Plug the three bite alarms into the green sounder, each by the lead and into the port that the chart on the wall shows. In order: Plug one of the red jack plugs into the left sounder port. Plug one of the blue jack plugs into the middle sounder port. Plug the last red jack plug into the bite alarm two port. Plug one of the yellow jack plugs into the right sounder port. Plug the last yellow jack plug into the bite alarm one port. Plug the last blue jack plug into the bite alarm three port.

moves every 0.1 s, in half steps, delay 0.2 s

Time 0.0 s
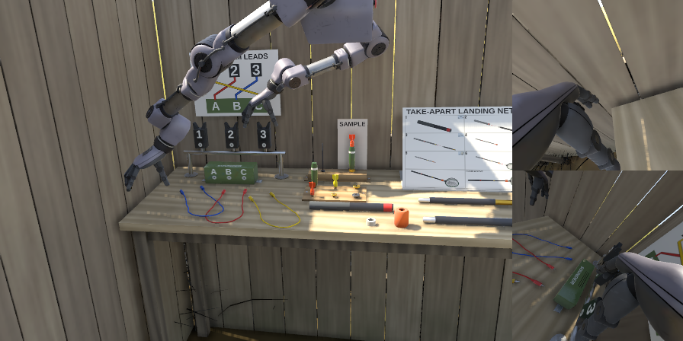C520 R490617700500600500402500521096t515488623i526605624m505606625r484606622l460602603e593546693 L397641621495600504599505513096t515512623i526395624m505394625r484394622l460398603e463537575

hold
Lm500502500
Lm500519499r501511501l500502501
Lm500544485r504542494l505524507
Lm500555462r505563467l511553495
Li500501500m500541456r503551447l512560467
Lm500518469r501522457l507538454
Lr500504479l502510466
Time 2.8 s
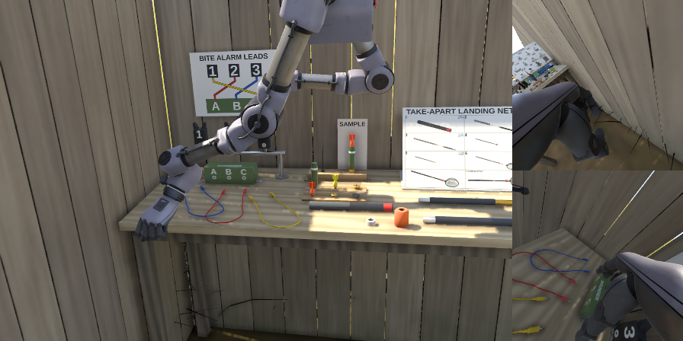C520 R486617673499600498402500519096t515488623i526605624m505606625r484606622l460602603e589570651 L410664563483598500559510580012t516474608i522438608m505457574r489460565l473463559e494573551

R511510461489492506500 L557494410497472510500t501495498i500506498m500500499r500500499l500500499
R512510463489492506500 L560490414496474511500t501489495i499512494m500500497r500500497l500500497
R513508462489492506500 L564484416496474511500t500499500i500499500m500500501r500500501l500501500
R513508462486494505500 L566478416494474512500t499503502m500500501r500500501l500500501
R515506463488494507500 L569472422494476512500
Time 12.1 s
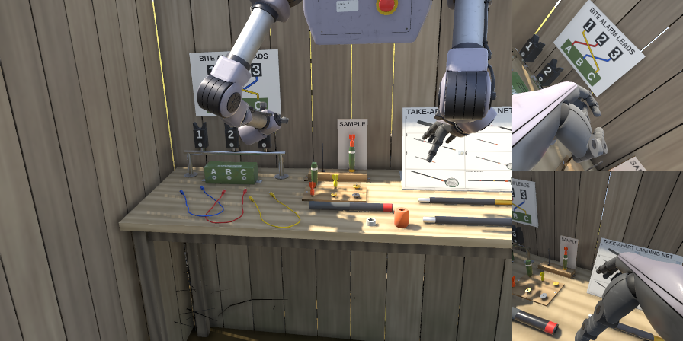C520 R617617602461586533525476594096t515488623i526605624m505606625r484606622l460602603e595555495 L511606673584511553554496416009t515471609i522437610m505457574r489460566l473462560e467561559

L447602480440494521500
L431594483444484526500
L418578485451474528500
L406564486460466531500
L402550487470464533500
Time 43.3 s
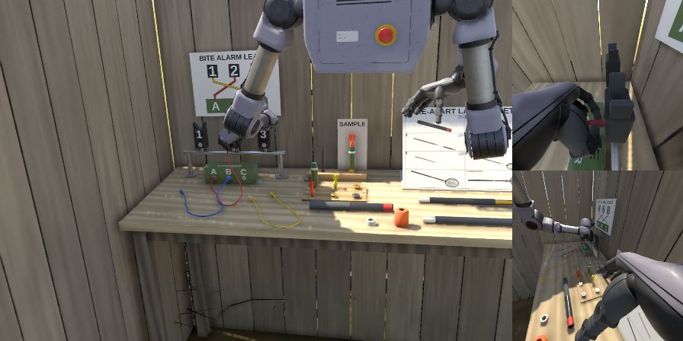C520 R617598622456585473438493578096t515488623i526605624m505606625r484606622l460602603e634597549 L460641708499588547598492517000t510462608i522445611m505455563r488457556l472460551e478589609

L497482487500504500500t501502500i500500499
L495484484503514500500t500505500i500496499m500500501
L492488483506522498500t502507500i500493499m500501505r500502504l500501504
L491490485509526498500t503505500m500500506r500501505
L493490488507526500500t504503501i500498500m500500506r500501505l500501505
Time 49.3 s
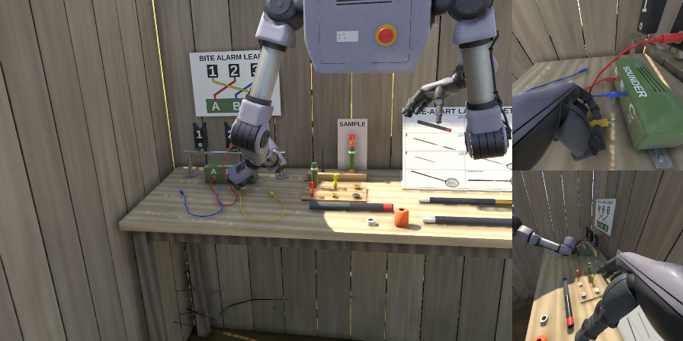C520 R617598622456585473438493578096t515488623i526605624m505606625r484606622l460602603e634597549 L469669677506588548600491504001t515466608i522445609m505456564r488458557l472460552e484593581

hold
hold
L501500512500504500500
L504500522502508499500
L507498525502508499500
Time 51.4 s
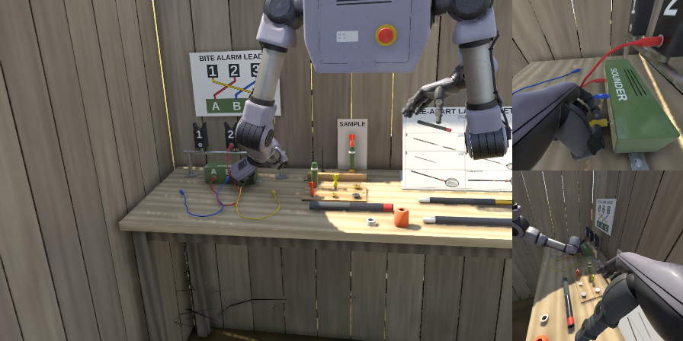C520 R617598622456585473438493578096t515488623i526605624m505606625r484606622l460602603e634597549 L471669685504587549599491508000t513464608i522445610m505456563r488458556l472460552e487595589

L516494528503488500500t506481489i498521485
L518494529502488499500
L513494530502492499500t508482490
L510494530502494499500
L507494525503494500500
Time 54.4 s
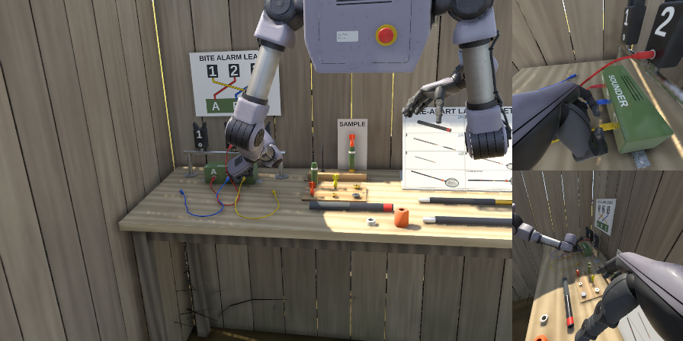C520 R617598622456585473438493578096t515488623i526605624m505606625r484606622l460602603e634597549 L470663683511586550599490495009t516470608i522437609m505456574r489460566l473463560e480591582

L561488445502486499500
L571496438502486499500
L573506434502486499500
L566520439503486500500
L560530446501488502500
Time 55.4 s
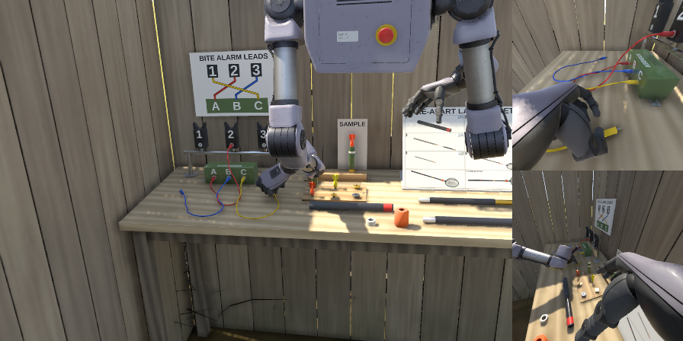C520 R617598622456585473438493578096t515488623i526605624m505606625r484606622l460602603e634597549 L498667657500585553598490515009t516470608i522437609m505456574r489460566l473463560e508593563

hold
hold
L503512513
L506524524
L507526525
L504526515t500499500i500501500
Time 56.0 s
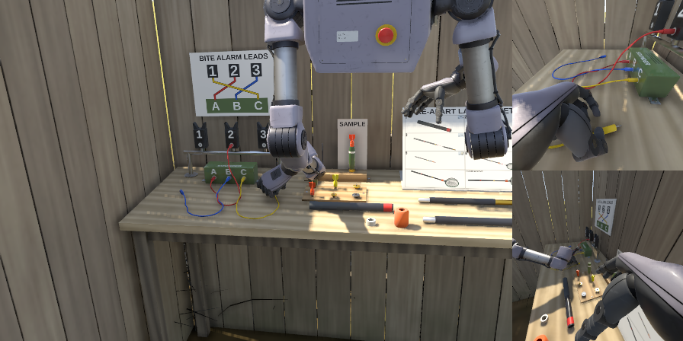C520 R617598622456585473438493578096t515488623i526605624m505606625r484606622l460602603e634597549 L498669659500584553598490515009t516470608i522437609m505456574r489460566l473463560e509594564

L500526507t500496500i500504500
L501522504i500504500
L500512503t500496500i500505500
Li499505500
hold
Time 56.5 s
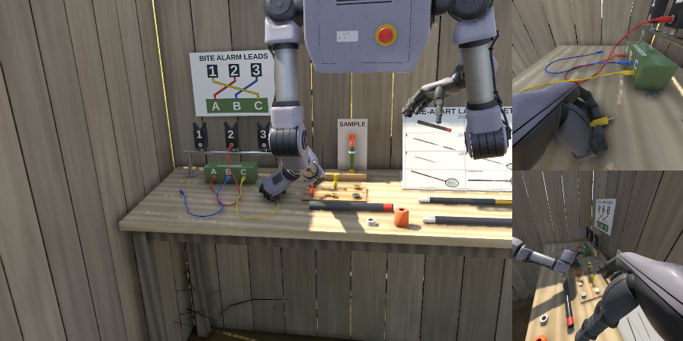C520 R617598622456585473438493578096t515488623i526605624m505606625r484606622l460602603e634597549 L499675662500585553598490515004t516467608i522440609m505456574r489460566l473463560e510596571

Lt499501500i500501499
Lt500497499i500504498m500500498r500500499l500500499
Lt500493498i499507496m500500497r500500497l500500497
Lt500492497i499508496m500500497
Lt500492497i499508496m500500497r500500497l500500497
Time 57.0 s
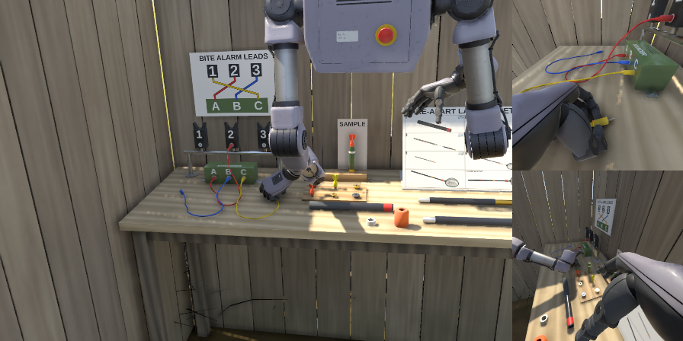C520 R617598622456585473438493578096t515488623i526605624m505606625r484606622l460602603e634597549 L499675662500585553598491515002t517467607i522444609m505456573r489460565l473463559e510596571

Lm500500497r500500497l500500498
L502506499t501492498m500500497l500500498
L497490500m500500497r500500497l500500498
L494468502500500500500m500500497r500500497l500499498
L486438505i499507497m500500497l500499498
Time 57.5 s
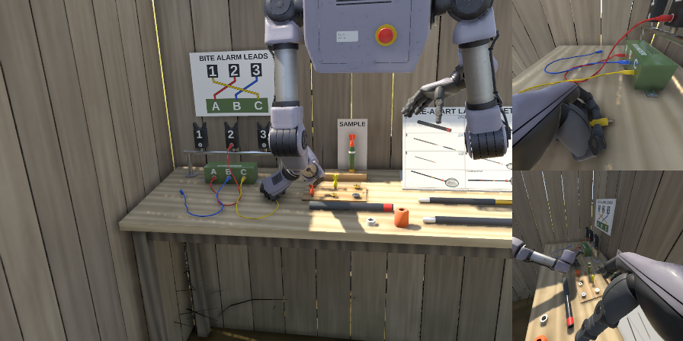C520 R617598622456585473438493578096t515488623i526605624m505606625r484606622l460602603e634597549 L499675663500585553598490515000t516466607i522445609m505456568r489460561l473463555e510596571

L483422508499502498500t501496499i500505498m500500497r500499497l500499498
L482414509497504500500
L480416510t501495498m500499498l500499499
L474418512498502501500t501494498i499506497r500499499l500499499
L462422517t502493497i500507496r500498499
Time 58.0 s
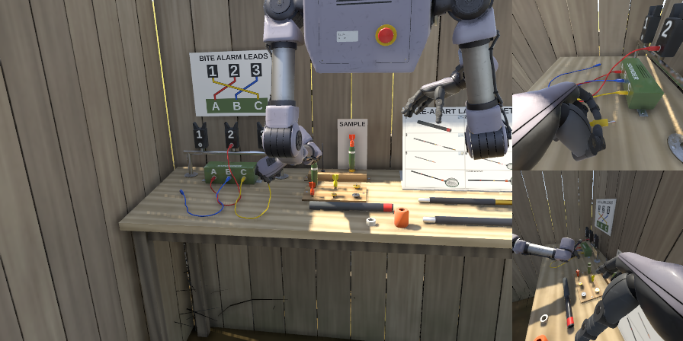C520 R617598622456585473438493578096t515488623i526605624m505606625r484606622l460602603e634597549 L495656664502586552599490513000t515466608i522445609m505456564r488459557l473461552e506594566

L444436526498502501500t502492497i499508496l500499499
L427448533498504501500t502493497i499507496m500500499
L415466540498504501500t502494498i500506497
L405482543497504500500t502496499i500503498
L403492542i500504498m500500501
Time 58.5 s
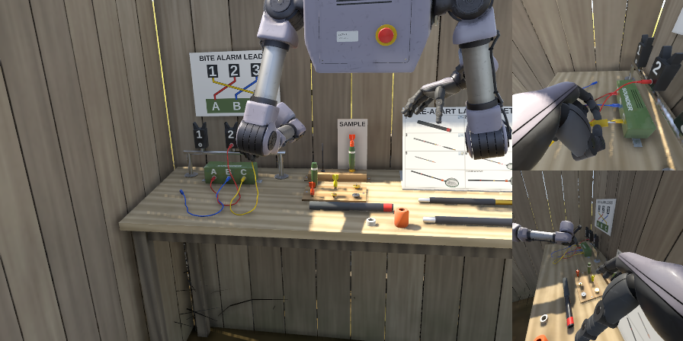C520 R617598622456585473438493578096t515488623i526605624m505606625r484606622l460602603e634597549 L481638671503586551599491511000t514465608i522445609m505455563r488457556l472460551e488592569

L402494543498502501500t502495498i500505497
L405496543497502502500t502494497i500506497
L400496544496502501500t502492496i500507496
L400494544497504500500m500500499
L403494545t502491496i499508495
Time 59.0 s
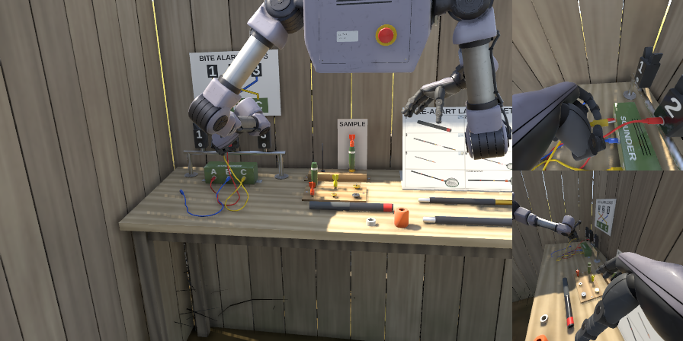C520 R617598622456585473438493578096t515488623i526605624m505606625r484606622l460602603e634597549 L454637683504587548599491508000t515466608i522445610m505455563r488457556l472460551e457577584

L406498545498502501500
L413500547498504501500t502490496i499509495
L434510549498504501500
L459520549498502501500
L489526544
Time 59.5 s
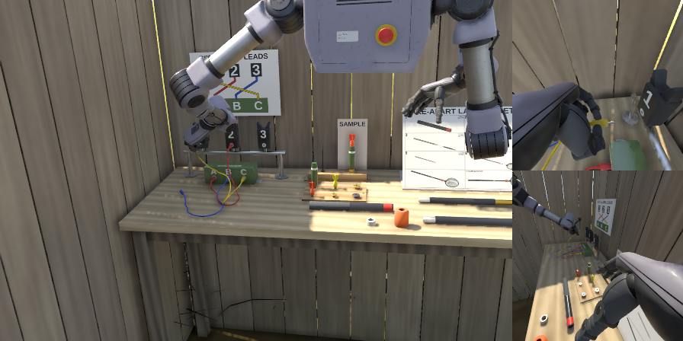C520 R617598622456585473438493578096t515488623i526605624m505606625r484606622l460602603e634597549 L428636696505588547600491505000t514465608i522445609m505455562r488457556l472460551e442561598

L502524536
L507518519498500501500
L506508505
Lt503493497i500507496
L500500500t503496498i500504498
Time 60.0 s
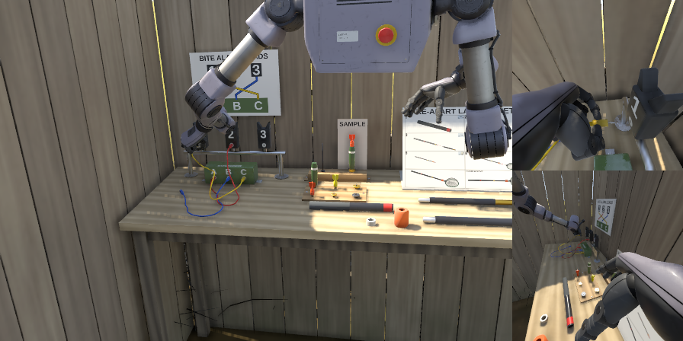C520 R617598622456586473438493578096t515488623i526605624m505606625r484606622l460602603e634597549 L426641705506589546600491505000t514465608i522445610m505455562r488457556l472460551e452571605

Lm500500501
Lt502496498r500500501l500500501
hold
hold
L504500512503504500500
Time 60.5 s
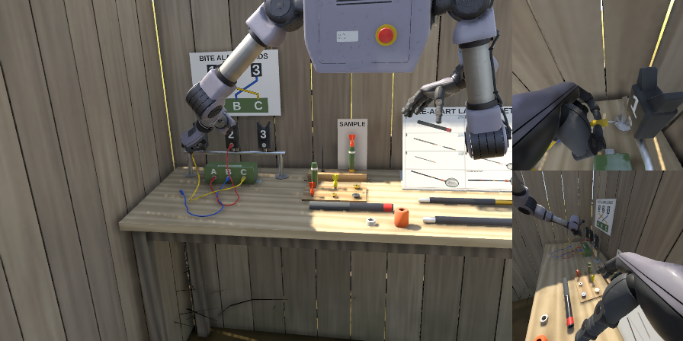C520 R617598622456585473438493578096t515488623i526605624m505606625r484606622l460602603e634597549 L426642705505589546600492505001t515466608i522445610m505455563r488457556l472460551e452572606

L507498522504506499500
L508498524504504499500
L506498521
L505500516502502499500
L503500513
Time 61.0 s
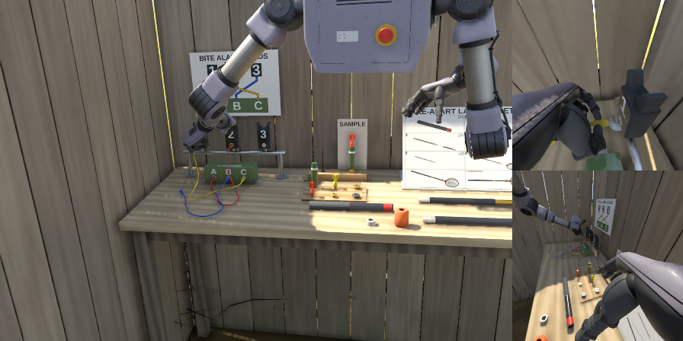C520 R617598622456585473438493578096t515488623i526605624m505606625r484606622l460602603e634597549 L427641709507588548600491501001t515466608i522445610m505455563r488457557l472460552e454573607

L502500509
hold
hold
hold
L500500503500498500500t501493497i499507496m500500501r500501501
L501500504500496500500t501490495i499510494
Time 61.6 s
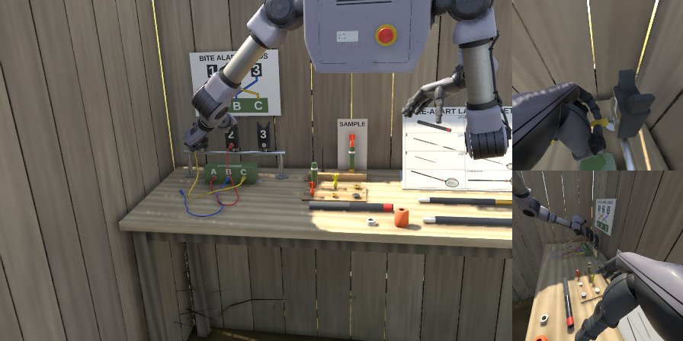C520 R617598622456585473438493578096t515488623i526605624m505606625r484606622l460602603e634597549 L428641711508587548600491501001t515466608i522445610m505455563r488457557l472460552e456575610

L505500509500492500500t502489495i499511494r500500499
L507498515500488500500t503487494i499513492m500500499l500500499
L510498520500488500500t504485493i499514491
L510496523501488502500t505483492i499516489
L511494521501488502500t506482490i499518487
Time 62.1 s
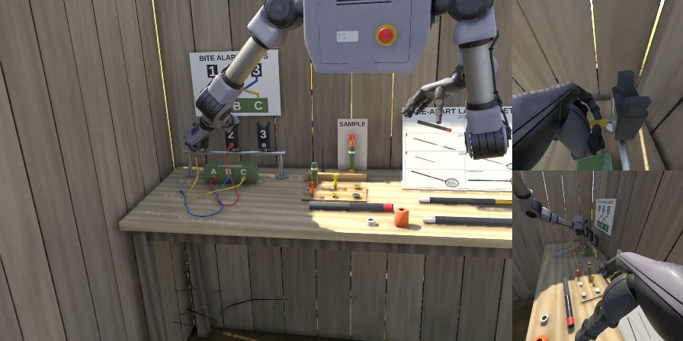C520 R617598622456585473438493578096t515488623i526605624m505606625r484606622l460602603e634597549 L428641713505587548599491508000t514465608i522445610m505455564r488457556l472460551e458576612

L514494525500488500500t507480489i499520486
L514492527502488499500
L515492529503488500500t506481490
L512494526503490500500t507481489i498521485
L510494525502492499500
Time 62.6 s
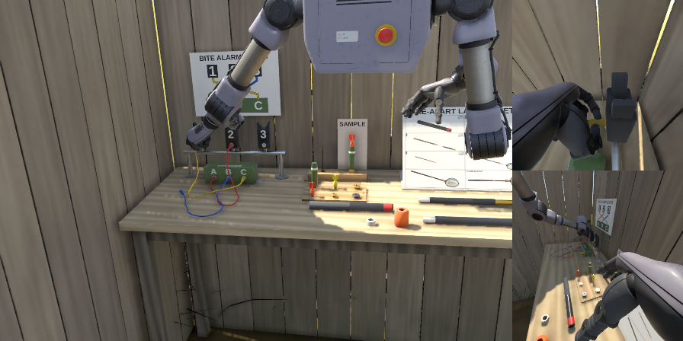C520 R616598622456585473438493578096t515488623i526605624m505606625r484606622l460602603e634597549 L429641715498588548598491520000t511462607i522445610m505455563r488457556l472460551e464579617

L507494525502494499500
L504494522
L504496515503506500500
L503496508503514500500
L503498500502518499500
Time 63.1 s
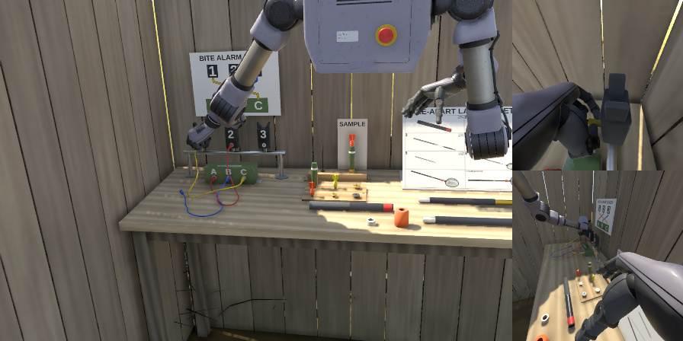C520 R617598622456585473438493578096t515488623i526605624m505606625r484606622l460602603e634597549 L428641716495588547596491526000t509461606i522445610m505455563r488457556l472460551e468580621

L502500496502516499500
L505500496500510500500
hold
L504500499
hold
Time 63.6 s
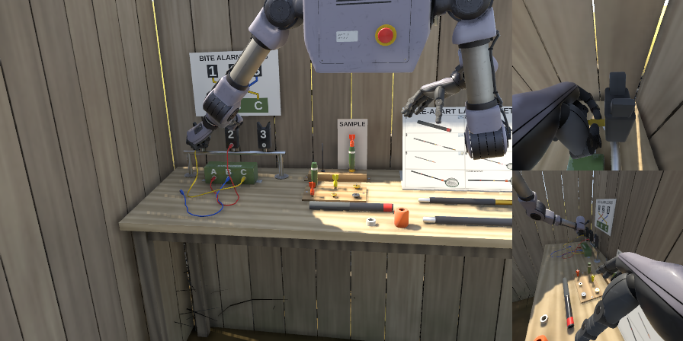C520 R617598622456585473438493578096t515488623i526605624m505606625r484606622l460602603e634597549 L429641715500587549599491515000t511461607i522444610m505455563r488457556l472460551e463578616

Lt508481489
L504500502t507487493i499516489m500500502r500501502l500501502
L505498506t505499499i500503496m500501507r500502506l500501504
Lt503508501i501494499m500500508r500502507l501503506
L504496502t504509501i501492499m500500506r500501506l501502506
L499490496t503509502i501493500m500500505r500501505
L495484486500502500500t502504500r500500503l500500503
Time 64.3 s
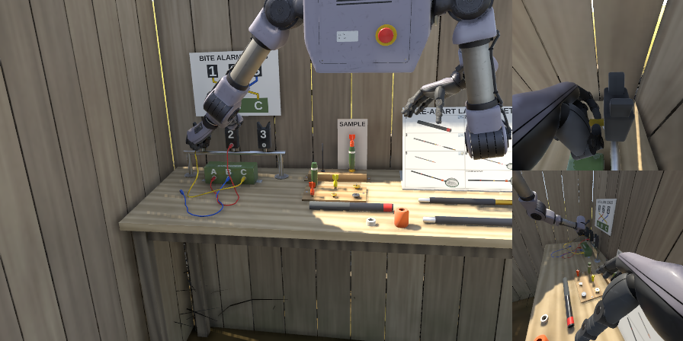C520 R617598622456585473438493578096t515488623i526605624m505606625r484606622l460602603e634597549 L429641716501587549599491514002t514465608i522441609m505456570r489460562l473462556e463578616

L493482485503512500500t500500499i500499500
L493484485506520498500t500499499i500501500
L492490483506524498500
L492492486506524498500
L495494491504516499500
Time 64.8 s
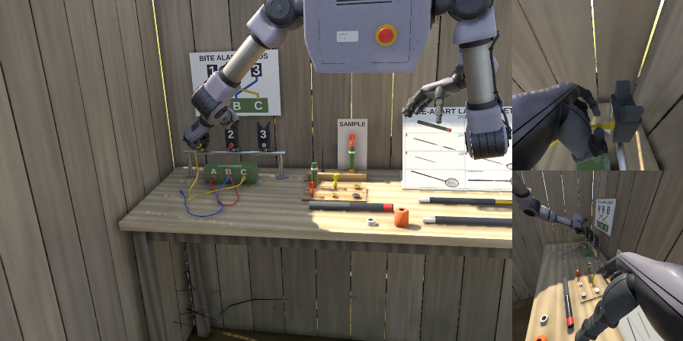C520 R617598622456585473438493578096t515488623i526605624m505606625r484606622l460602603e634597549 L428637712506586551599490504010t516471608i522436609m505456574r489460566l473463560e455574610

hold
hold
hold
L488500484500498500500
L476502466500496500500
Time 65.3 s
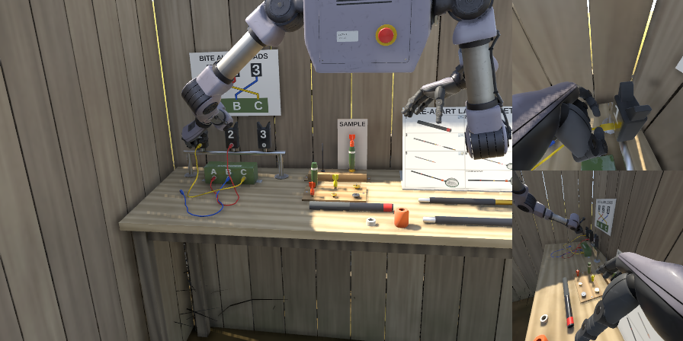C520 R617598622456585473438493578096t515488623i526605624m505606625r484606622l460602603e634597549 L427636711511585552599490495009t516471608i522437609m505456574r489460566l473463560e449569606

L460504445500494500500
L450504432500492500500
L448510419500492500500
L454518414499492498500
L463532410497490500500
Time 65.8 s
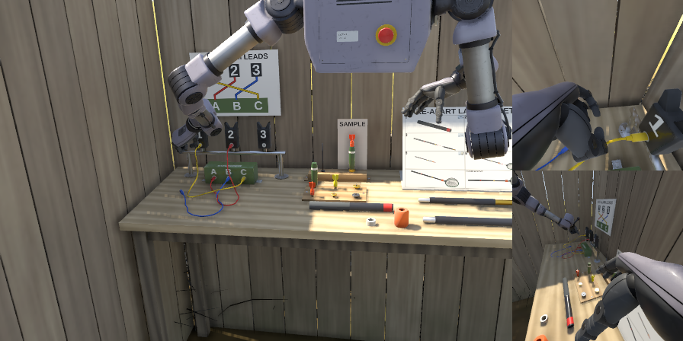C520 R617598622456585473438493578096t515488623i526605624m505606625r484606622l460602603e634597549 L419637700509585552600490499009t516471608i522437609m505456574r489460566l473463560e441559600

L472544415498490501500
L487562427500490500500
L495578438500490500500
L508586458499490498500
L514584476500490500500
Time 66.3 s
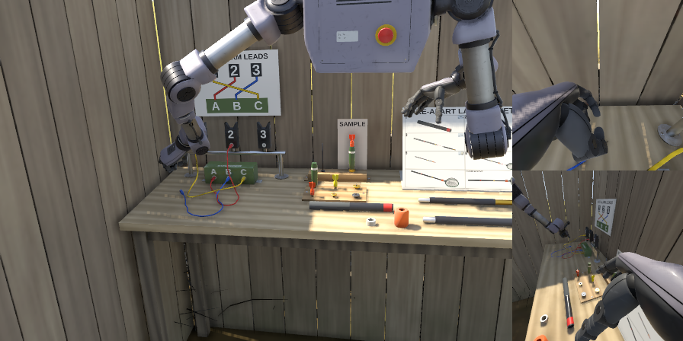C520 R617598622456585473438493578096t515488623i526605624m505606625r484606622l460602603e634597549 L410649675503585553599490509009t516471608i522437609m505456574r489460566l473463560e438555589

L514568489500494500500
L511548491498496501500
L504522495
hold
hold
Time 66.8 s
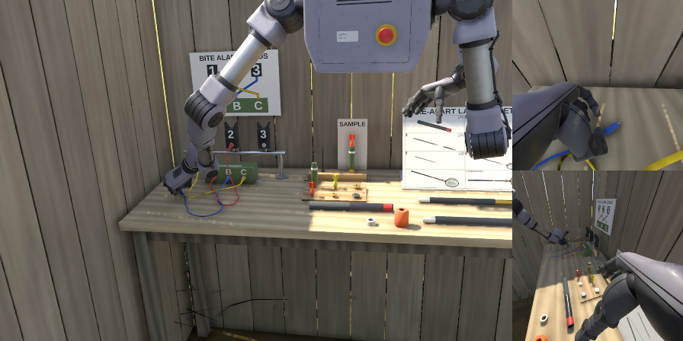C520 R617598622456586473438493578096t515488623i526605624m505606625r484606622l460602603e634597549 L413667670500585552598490515009t516471608i522437609m505456574r489460566l473463560e454575587

hold
L498512517t500502500i500498500
L498522530
L502526532
L499526518t500498500i500502500
